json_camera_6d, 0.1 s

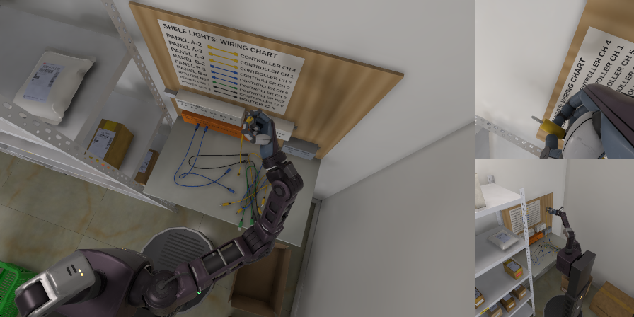R 15 -97 612, -86 -44 -27, 36 -88 31, 2, tips 14 28 90, 15 47 91, 5 38 54, -9 36 48, -18 35 44. Base. Camera 1977, 1 -33 -94
{"arm": {"position": [0.015, -0.097, 0.612], "rotation": [0.377, -0.169, -0.911, 0.355, -0.882, 0.311], "gripper": 0.002, "thumb": [0.014, 0.028, 0.090], "index": [0.015, 0.047, 0.091], "middle": [0.005, 0.038, 0.054], "ring": [-0.009, 0.036, 0.048], "little": [-0.018, 0.035, 0.044]}, "base": [0.000, 0.000, 0.000]}

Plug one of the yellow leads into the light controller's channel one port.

{"arm": {"position": [-0.016, -0.071, 0.651], "rotation": [0.365, -0.259, -0.895, 0.312, -0.871, 0.379], "gripper": 0.000, "thumb": [0.015, 0.033, 0.088], "index": [0.016, 0.044, 0.090], "middle": [0.005, 0.038, 0.054], "ring": [-0.009, 0.035, 0.048], "little": [-0.018, 0.035, 0.044]}, "base": [0.000, 0.000, 0.000]}
